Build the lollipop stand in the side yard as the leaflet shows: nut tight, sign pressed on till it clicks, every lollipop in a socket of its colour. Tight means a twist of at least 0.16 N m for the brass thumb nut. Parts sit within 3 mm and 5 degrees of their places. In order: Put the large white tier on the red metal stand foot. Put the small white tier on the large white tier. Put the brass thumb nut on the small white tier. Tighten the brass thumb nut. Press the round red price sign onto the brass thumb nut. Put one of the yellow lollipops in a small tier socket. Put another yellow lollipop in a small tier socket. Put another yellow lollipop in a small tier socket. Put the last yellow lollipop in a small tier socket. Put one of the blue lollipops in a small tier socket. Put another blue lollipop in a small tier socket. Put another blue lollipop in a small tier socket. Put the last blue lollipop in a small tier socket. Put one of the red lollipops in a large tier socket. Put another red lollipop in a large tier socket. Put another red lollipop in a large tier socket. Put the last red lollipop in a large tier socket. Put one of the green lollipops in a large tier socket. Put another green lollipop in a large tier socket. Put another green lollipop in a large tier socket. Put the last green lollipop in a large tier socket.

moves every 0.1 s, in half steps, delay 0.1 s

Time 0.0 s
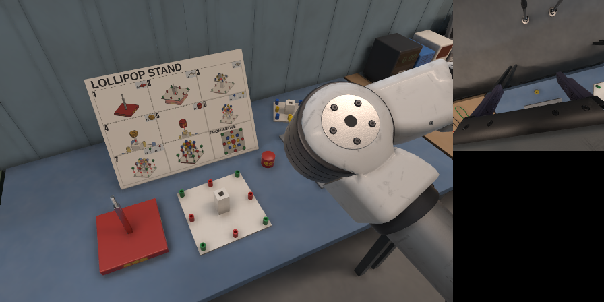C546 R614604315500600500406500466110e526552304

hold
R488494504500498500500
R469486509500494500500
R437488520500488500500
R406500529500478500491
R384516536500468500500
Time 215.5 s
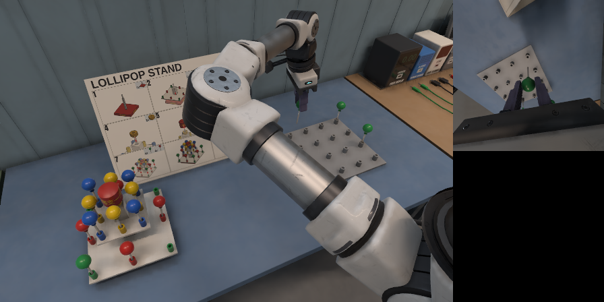C546 R547625412518598502486501599026e492564334

R380474441497514500500
R380476441497516500500
R378478442498516501500
R380478441498516501500
R380478441498516501500
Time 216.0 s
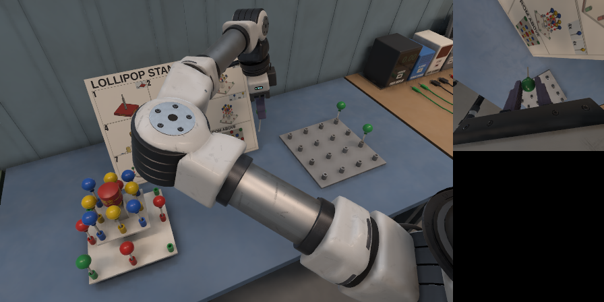C546 R517619396518598499500501600026e479563312

R380480441500518500500
R378480442500518500500
R378480442498518501500
R380480441498518501500
R380480441498518501500e490506454
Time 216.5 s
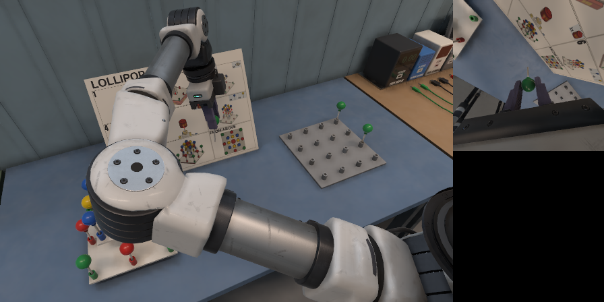C546 R487613381518598497515501599026e473563294

R380480441498516501500e493508460
R381480442498516501500
R378482442498514501500
R378486442500514500500
R380494441500514500500
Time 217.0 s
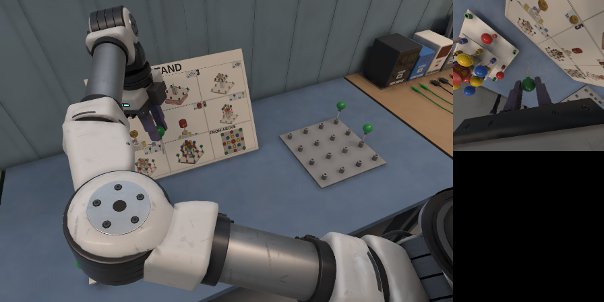C546 R456608365517598494529501596026e471564284

R380502441500514503500
R386514446500510503500
R397524450500508503500
R411538459498506501500
R426548466500506503500
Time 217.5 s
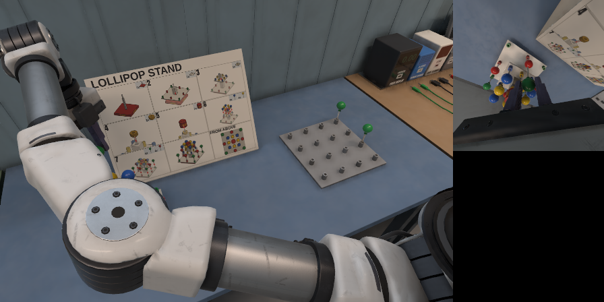C546 R427610350517598492538501592026e471566284

R443564475
R458572481
R474572489
R486560495
R496538498
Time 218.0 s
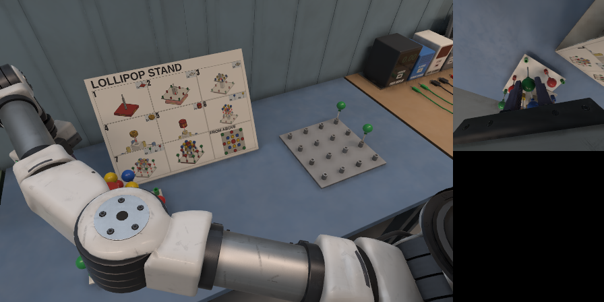C546 R414625344516598492541501591026e469574287

R500514500500502500500
hold
R500498500500500500500
R500500500
R498506501
R498516501497500500500
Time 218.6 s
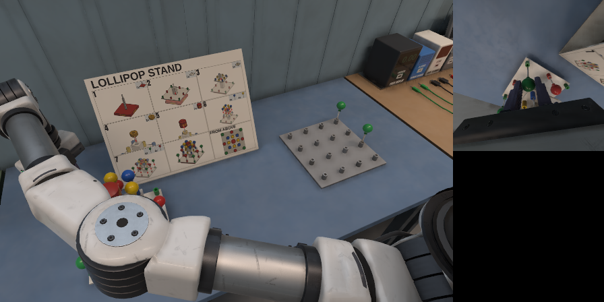C546 R413630344515598492541501591026e469576286

R498524501
R500526500
R500522500
R499518498
R500512500
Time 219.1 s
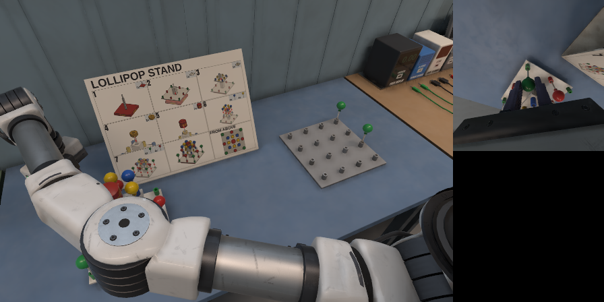C546 R413635344516598491541502591026e469579287

R500506500
hold
hold
R500500500500500500515
R500500500500500500509
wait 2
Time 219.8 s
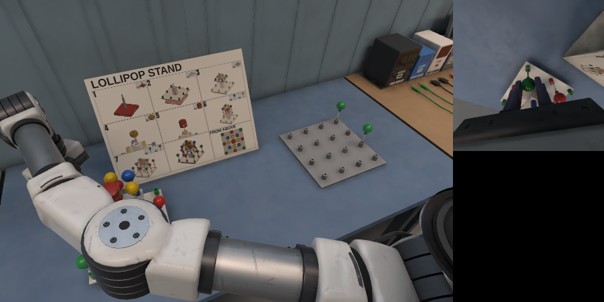C546 R413637344516598491541502591026e469580287

hold
hold
hold
hold
R500472500
R503442500
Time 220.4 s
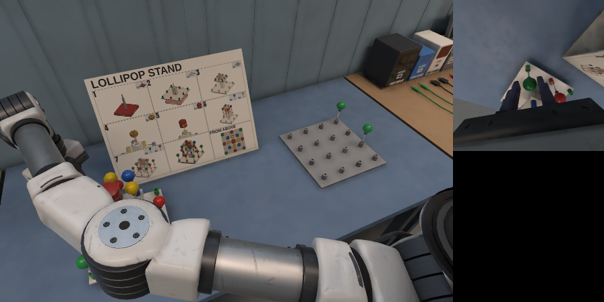C546 R413637344516598491541502591035e469580287

R511412504
R523404507500502500500
R540408513
R558424516500504500500
R578444523502506499500e505454471
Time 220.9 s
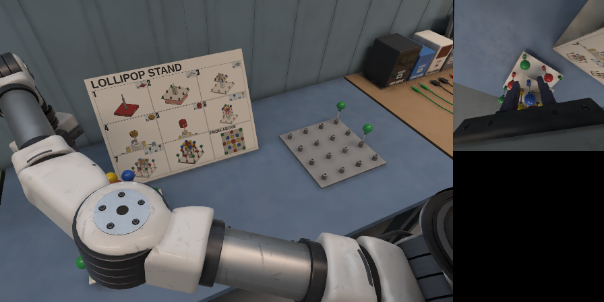C546 R417617345515598491542502591035e470570286

R596464530502508499500e507456467
R609484535500510497500
R619500538499514498500
R625510538499516498500
R626512540502518499503
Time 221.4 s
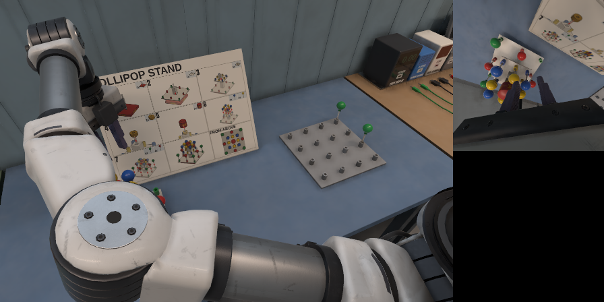C546 R442609353514598489549502587035e472561279

R625514538502518499500
R625514538500520497504
R627516539500520497500
R626514540500522497500
R626514540500522497500
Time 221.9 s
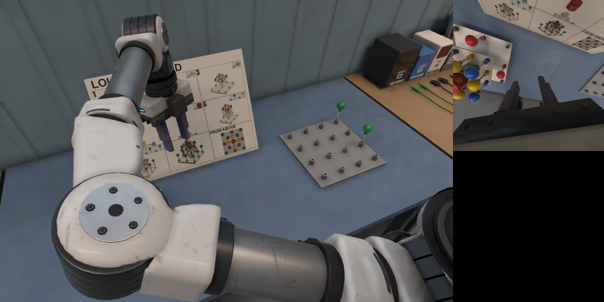C546 R473612363512598487563502578039e472560282

R626514540500524497500
R627514539502524499500
R626514537502524499504
R625514538502522499500
R625514538500522497500
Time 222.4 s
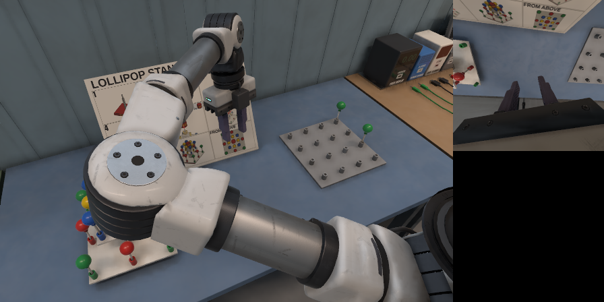C546 R502615372510598486576501565039e474559296

R625514538500524497500
R623514537500524497500
R623516537500522500500
R625516538500520500500
R625516538502520499500
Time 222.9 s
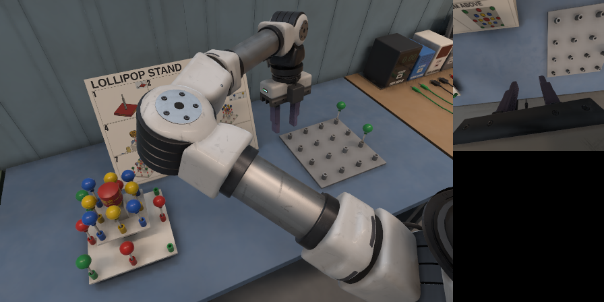C546 R536619383508598483589501546043e483560318

R625516538502520499500
R623518537502520499500e572520588
R625518538502518499500
R623522537500514497500
R623522537502512499500
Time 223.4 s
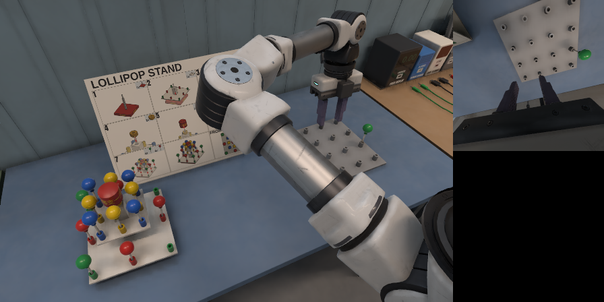C546 R568624394505598482595500530043e500563342

R621526536502512499500
R614530534500510500500
R588532526500506500500
R557530519502504499500
R526518511
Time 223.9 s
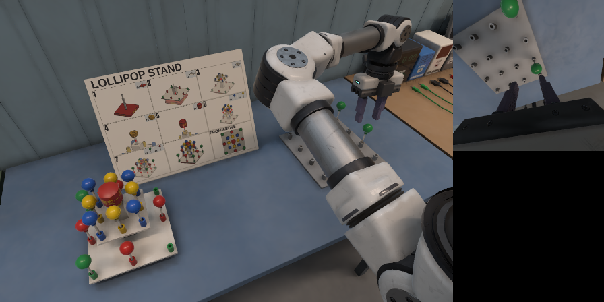C546 R596630403504598481598500521043e524568358

R508506504
R500500500
hold
R498504501
R498518501
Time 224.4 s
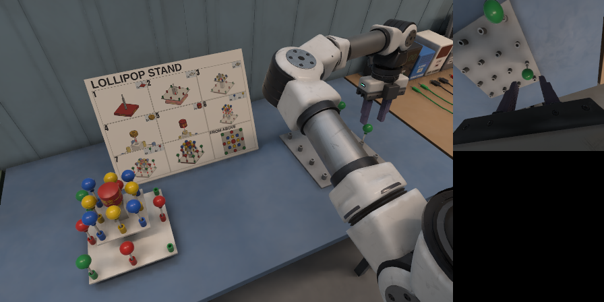C546 R600633404504598482598499520043e527570360

R498534501500500500497
R497542500
R499540498
R500524500
R500510500
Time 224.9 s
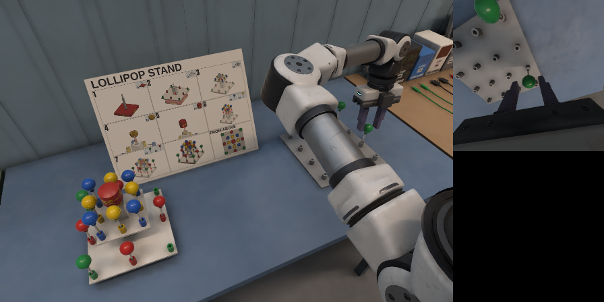C546 R599640404505598482598499520040e526573360

hold
R500500500500500500483
hold
hold
hold
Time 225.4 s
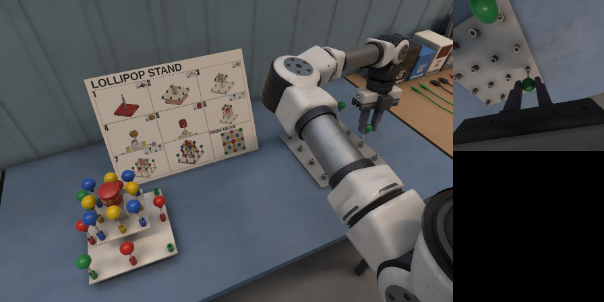C546 R599642404504598482598499520026e526574360

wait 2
R500478500
R496458498
R477454493500502500500
R452466486
R417476477500506500500
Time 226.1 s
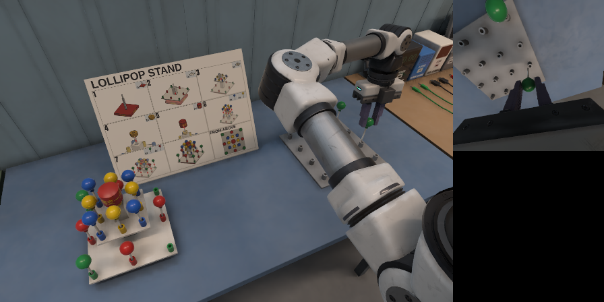C546 R597635403504598482598499519026e525570359

R394480470500508500500
R378482465500510500500
R377486463498512501500
R375488464498514501500
R375488464500516500500
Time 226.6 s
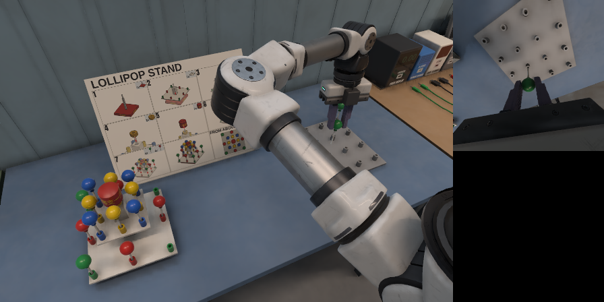C546 R569630394503598483599499511026e504566346

R372488464500518500500e422500421
R374490463500518500500e429506420
R375492464500518500500
R375494464500520500500
R375492464498520501500
